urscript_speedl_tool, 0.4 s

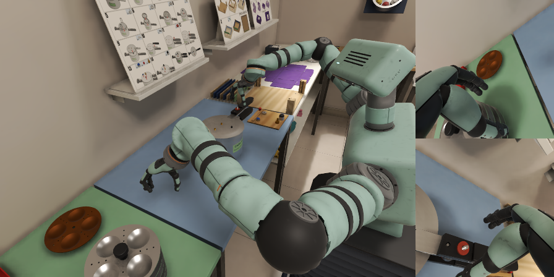R 116 489 1025, 0 100 0, -50 0 86, 81, tips 13 -10 103, 20 88 105, 5 87 105. L -145 468 464, 0 100 0, 99 0 -11, 59, tips 12 -4 104, 18 -75 105, 3 -76 105. Base. Camera 685, -3 56 83, 100 5 0

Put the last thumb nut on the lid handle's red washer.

speedl(in_tool([-0.009, 0.004, 0.001, 0.00, 0.00, 0.03]), a=5) # right
rq_move(0) # right
set_thumb([0.000, 0.000, 0.000]) # right
set_index([0.000, -0.003, 0.000]) # right
set_middle([0.000, 0.000, 0.000]) # right
speedl(in_tool([0.000, 0.000, 0.000, 0.00, 0.00, 0.00]), a=5) # left
rq_move(67) # left
set_thumb([0.000, 0.000, 0.000]) # left
set_index([0.000, 0.000, 0.000]) # left
set_middle([0.000, 0.000, 0.000]) # left
set_base([0.000, 0.000, 0.000])
